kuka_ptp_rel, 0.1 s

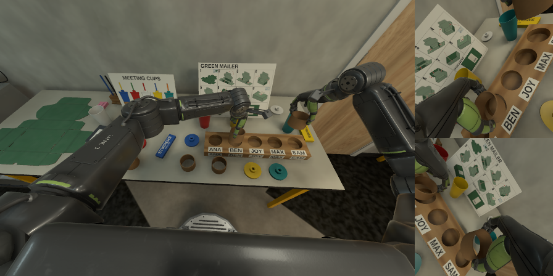R joints 49 55 -31 97 59 -87 2, 524 -363 223, -10 -18 -98, 93 32 -15, 63, tips 15 7 125, 24 85 126, 6 85 125, -10 43 56, -22 42 51. L joints 77 -2 -89 68 60 -70 51, 515 -122 121, -22 8 -97, -89 39 23, 63, tips 14 -9 124, 24 -87 125, 7 -87 126, -10 -43 56, -22 -42 51. Torso joints 473. Base. Head 3 54. Camera 98 0 632, 59 3 -81, 5 -100 0

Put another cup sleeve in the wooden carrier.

R: PTP_REL {A1 -1.96, A2 0.50, A3 -0.48, A4 -2.01, A5 -0.37, A6 2.69, A7 -3.17}
R: GRIP(48.2)
L: PTP_REL {A1 -0.44, A2 -0.23, A3 0.09, A4 -0.93, A5 0.17, A6 0.64, A7 -0.86}
L: GRIP(48.4)
